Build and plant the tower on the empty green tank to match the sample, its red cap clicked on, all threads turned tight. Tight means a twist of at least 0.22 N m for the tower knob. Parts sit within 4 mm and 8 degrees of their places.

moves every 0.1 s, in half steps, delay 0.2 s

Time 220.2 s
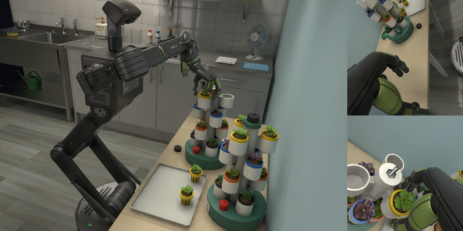C526 R538592501500600502594501467064t515507625i524586625m506586625r490541564l478540557e471551444 L520614641500600500481500598061t515492624i524415626m506415625r490460566l478461559e458604679

R491518455499482498500
R492570450500478500500
R492594450500478500500
R493596451500478500500e464558454
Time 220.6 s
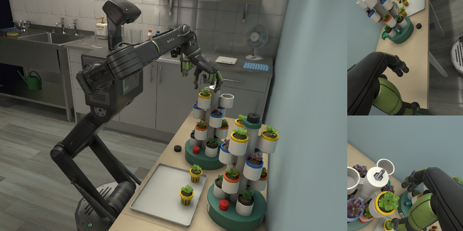C526 R537586495500600501597500476063t515508625i524586625m506586625r490540566l479540559e466551440 L520614641500600500481500598061t515492624i524415626m506415625r490460566l478461559e458603679

R492594452500478500500e459554458
R492594452499478498500
R491594451499478498500
R491596451500478500500
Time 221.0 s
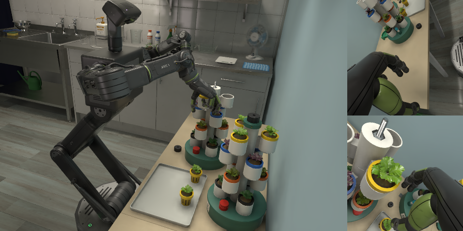C526 R536607485499600501600501493063t515508625i524586625m506586625r490540566l479540559e458564430 L520614641500600500481500598061t515492624i524415626m506415625r490460566l478461559e458604679

R491596451500478500500
R492596452499480498500e467544484
R493598458499482498500e476536490
R495598467500486500500
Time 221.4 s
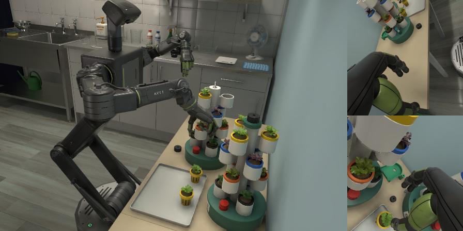C526 R534629474499600500600501510063t515508625i524586625m506586625r490540566l479540559e450577424 L520614641500600500481500598061t515492624i524415626m506415625r490460566l478461559e458603679

R496588481502492499500
R497570492
R499542498
hold
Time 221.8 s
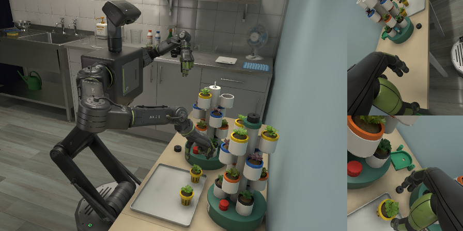C526 R533650467500600500598500520063t515508625i524586625m506586625r490540566l479540559e446585422 L520614641500600500481500598061t515492624i524415626m506415625r490460566l478461559e458604679

R500498500500500500500
R497498499
R499502498
R499516496
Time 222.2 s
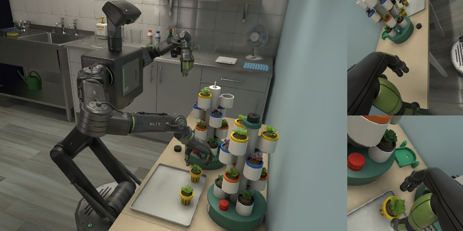C526 R533655467500600500598500521063t515508625i524586625m506586625r490540566l479540559e447588422 L520614641500600500481500598061t515492624i524415626m506415625r490460566l478461559e459604679

R498530494
R498534494498500501500
R498532497
R499528498
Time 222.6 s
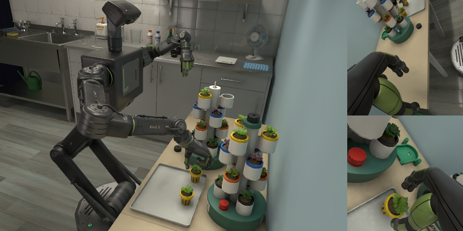C526 R533660466500600500598500521063t515508625i524586625m506586625r490540566l479540559e447589422 L520614641500600500481500598061t515492624i524415626m506415625r490460566l478461559e458604679

R500526500
R500514500
hold
hold
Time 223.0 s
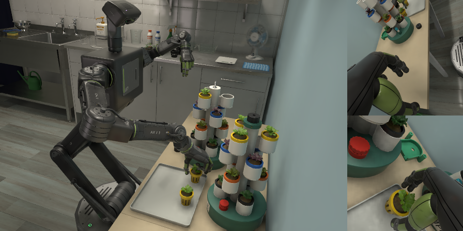C526 R533666466499600500598501521063t515508625i524586625m506586625r490540566l479540559e448592423 L520614641500600500481500598061t515492624i524415626m506415625r490460566l478461559e458604679

Rt500504500i500495500m500495500
R497500499
Rt500504500i500495500m500495500
Rt500504500i500495500m500495500
Rt500504500i500495500m500495500
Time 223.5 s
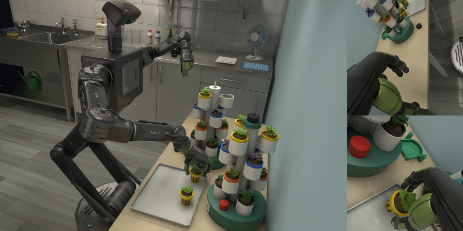C526 R533666466499600499598501521056t515511625i524581625m506582625r490540566l479540559e448593423 L520614641500600500481500598061t515492624i524415626m506415625r490460566l478461559e458604679

Rt500504500i500495500m500495500
Rt500499500i500495500m500495500
Rt500502500i500499500m500499500
Rt501507499i499498499m500498499r500501499
Rt501513498i499497499m500497498r500500497l500500497
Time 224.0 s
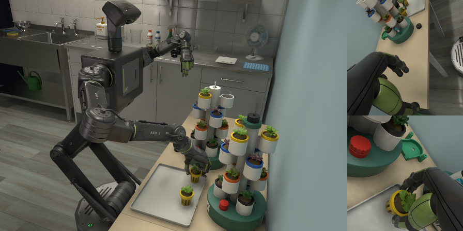C526 R533666466499600500598501521048t515513625i524576626m506576626r490540566l479540559e448593423 L520614641500600500481500598061t515492624i524415626m506415625r490460566l478461559e458604679

Rt501513498i499495499m500495498
Ri500493500m500493499r500500497
Rt500511499r500500497l501501498
Ri499493499l501501498
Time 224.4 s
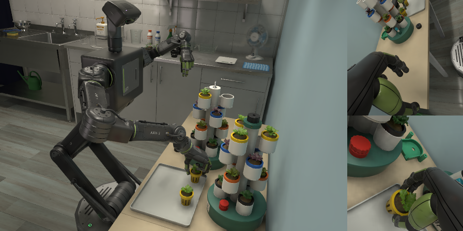C526 R533666466499600500598501521046t515515624i524576625m506577625r490540564l478540557e448593423 L520614641500600500481500598061t515492624i524415626m506415625r490460566l478461559e458604679

Rr500500497l501501498
hold
R500494500t501513498r500501497l500500498
R500470500e499482498
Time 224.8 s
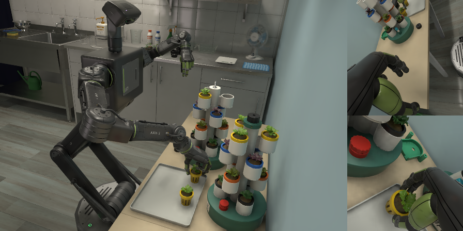C526 R533666466499600500598501521046t515514624i524575625m506576625r490540561l479541554e448593423 L520614641500600500481500598061t515492624i524415626m506415625r490460566l478461559e458604679

R501440502502500499500i500495499m500495498r500501498l500500498e495466496
R502412503
R502396503500498500500
R506390508500496500500m500494499r500501499l500501499
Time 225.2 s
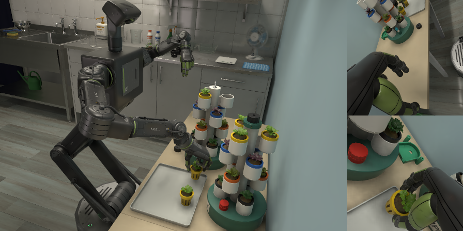C526 R533660467500600500598500521046t515515624i524575625m506576625r490541558l479541552e448589423 L520614641500600500481500598061t515492624i524415626m506415625r490460566l478461559e458604679

R511392517500494500500
R517392522500492500500
R520392523500490500500t501512499r499501499e523452513
R521394524500490500500
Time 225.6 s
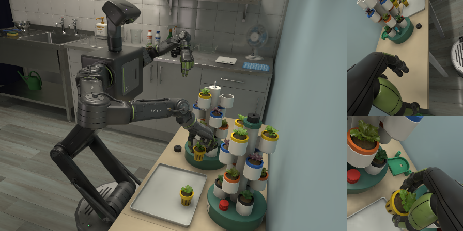C526 R535637469500600500597500523046t515515624i524576625m506576625r490542557l478542551e447581422 L520614641500600500481500598061t515492624i524415626m506415625r490460566l478461559e458604679

R520394525500490500500
R520394525500490500500
R520394525500490500500
R521394527500490500500e535452530
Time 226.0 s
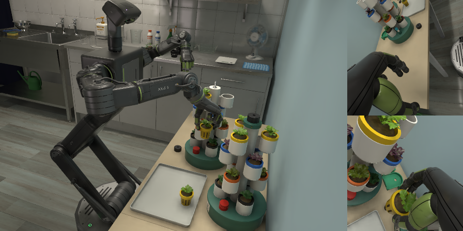C526 R539614475500600500595500531046t515515624i524576625m506576625r490542556l478542551e452571425 L520614641500600500481500598061t515492624i524415626m506415625r490460566l478461559e458604679

R522396529500490500500e535450534
R525398534500488500500e543454541
R531404539500484500500e548458549
R539416551500480500500
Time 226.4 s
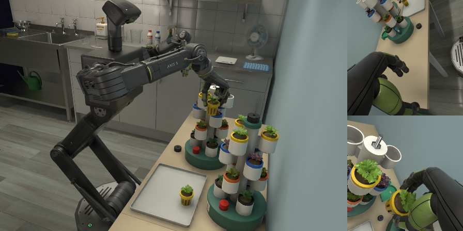C526 R544590481500600500593500538046t515515624i524576625m506576625r490542556l478542551e460561432 L520614641500600500481500598061t515492624i524415626m506415625r490460566l478461559e458603679

R547434562500476500500 L499498498
R555472574500474500500
R556512575502472499500
R541544557502478499500
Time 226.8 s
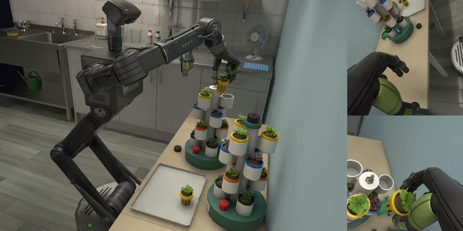C526 R553572493499600500586501552046t515515624i524576625m506576625r490542556l478542551e473553445 L520614641500600500481500598061t515492624i524415626m506415625r490460566l478461559e458604679

R521552531501488497500e522522514
R507534510
hold
R496498498
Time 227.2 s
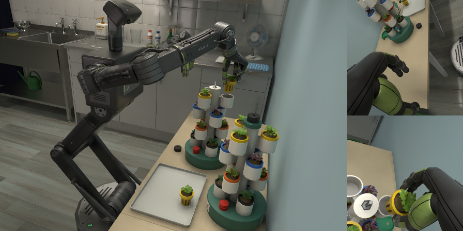C526 R562579506499600500576500565046t515515624i524576625m506576625r490542556l478542551e483557454 L521614641500600500481500598061t515492624i524415626m506415625r490460566l478461559e458604679

R497498499500500500500
R498502501
R498512504498500501500
R495522506
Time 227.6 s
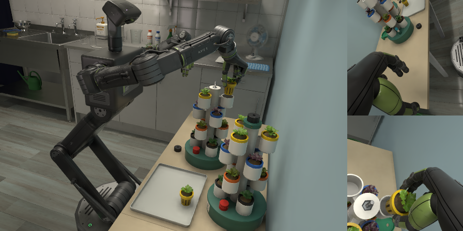C526 R563581506500600500576500565046t515515624i524576625m506576625r490542556l478542551e483558454 L520614641500600500481500598061t515492624i524415626m506415625r490460566l478461559e458604679

R495528503
R497528499
R497528499
R497528499
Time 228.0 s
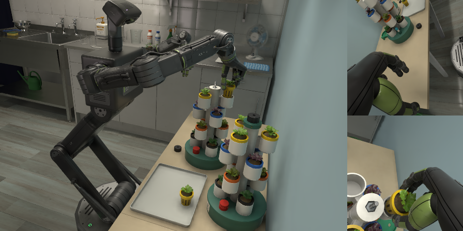C526 R562585507499600499576501565046t515515624i524576625m506576625r490542556l478542551e484559453 L521614641500600500481500598061t515492624i524415626m506415625r490460566l478461559e458604679

R497528499
R497524499
R497514499
hold
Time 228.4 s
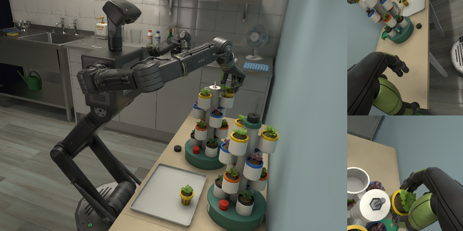C526 R563592507499600499576501565046t515515624i524576625m506576625r490542556l478542551e484563452 L521614641500600500481500598061t515492624i524415626m506415625r490460566l478461559e458604679

hold
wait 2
Rt501506500i499497500m500497500
Rt500501500i500499500m500499500
Rt500498500i500502500m500502500
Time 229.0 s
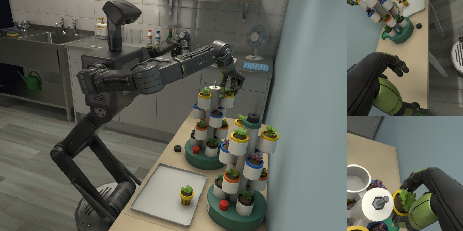C526 R563594507499600499576501565046t515515624i524576625m506576625r490542556l478542551e484564451 L521614641500600500481500598061t515492624i524415626m506415625r490460566l478461559e458604679

Rt500496500i500504500m500504500
Rt500492500i500510500m500510500r500499502l500499501
Rt500494500r501497503l501497503
Rt500497500i500505500m500505500r500498506l500499504
Rl500499503
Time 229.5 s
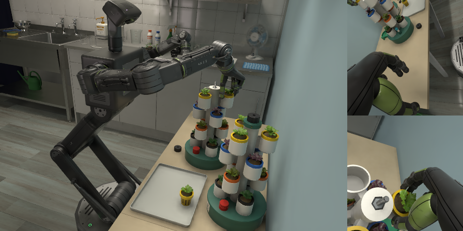C526 R563594507499600499576501565056t515510625i524581625m506581626r490542556l478542551e484564451 L521614641500600500481500598061t515492624i524415626m506415625r490460566l478461559e458604679

Rt500501500r500500503l500501504
Rr500500502l501499504
R496482498r500500502l501499504
R496456498r500500502e501474512
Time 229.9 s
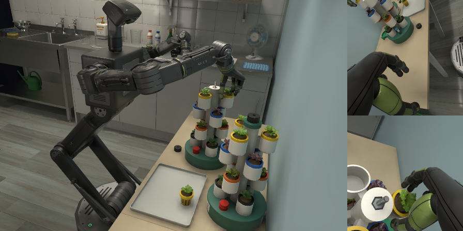C526 R563594507499600499576501565064t515507625i524586625m506586626r490540562l478540555e484564451 L521614641500600500481500598061t515492624i524415626m506415625r490460566l478461559e458604679

R494428492500498500500r500500502e496462515
R487410477497496499500r500500502
R474416455500490500500
R459442429500484500500
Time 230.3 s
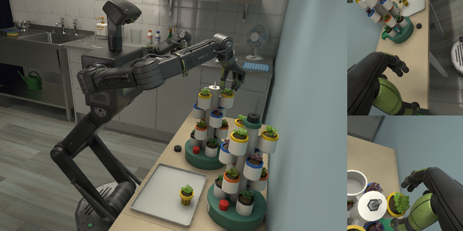C526 R562586507499600499576501565063t515508625i524586625m506586626r490540565l479539559e483559453 L521614641500600500481500598061t515492624i524415626m506415625r490460566l478461559e458603679

R451468407500482500500
R447484401500480500500e459508451
R446502403500480500500e455516448
R447522408500480500500e454530447
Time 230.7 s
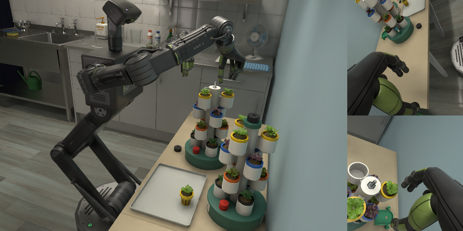C526 R555572493500600499569501573063t515508625i524586625m506586626r490540566l479539559e478557448 L521614641500600500481500598061t515492624i524415626m506415625r490460566l478461559e458603679

R451544415500482500500e455538448
R456560421500484500500
R459572429499484503500
R463580435499486503500
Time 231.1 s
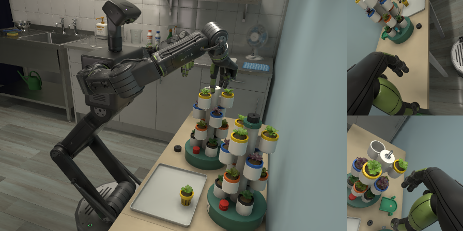C526 R544577473501600499557500582063t515508625i524586625m506586626r490540566l479539559e467563436 L520614641500600500481500598061t515492624i524415626m506415625r490460566l478461559e458603679

R465586442500488500500
R467590445500490500500e456542472
R469592448500490500500
R472592451500490500500
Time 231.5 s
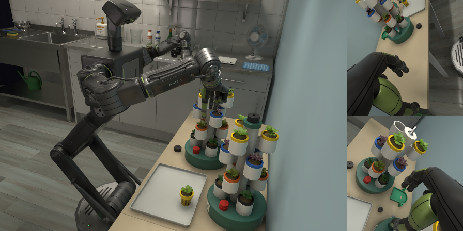C526 R536595459500600500548500588063t515508625i524586625m506586626r490540566l479539559e458574428 L521614641500600500481500598061t515492624i524415626m506415625r490460566l478461559e458603679

R473594453500490500500
R473594453500488500500
R472594451500488500500
R472594451500490500500e478526493
